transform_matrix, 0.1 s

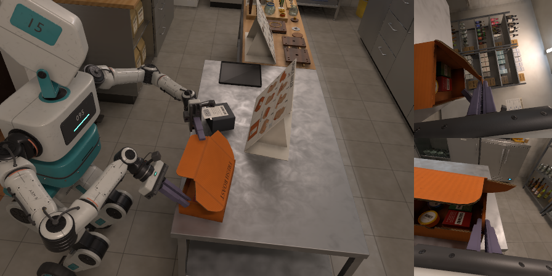R 569 -98 72, 79 3 -61, 4 -100 0, 9. L 562 114 184, 46 -89 0, -1 0 100, 2. Base. Camera 785 -789 1023, -16 73 -67, 96 26 5
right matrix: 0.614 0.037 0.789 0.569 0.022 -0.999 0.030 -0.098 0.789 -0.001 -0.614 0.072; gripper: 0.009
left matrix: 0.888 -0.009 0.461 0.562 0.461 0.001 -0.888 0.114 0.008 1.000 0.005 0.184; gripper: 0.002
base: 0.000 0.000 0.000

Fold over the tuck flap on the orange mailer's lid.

right matrix: 0.615 0.033 0.788 0.570 0.019 -0.999 0.027 -0.098 0.789 -0.002 -0.615 0.071; gripper: 0.000
left matrix: 0.900 -0.002 0.437 0.556 0.437 -0.003 -0.900 0.112 0.003 1.000 -0.001 0.178; gripper: 0.000
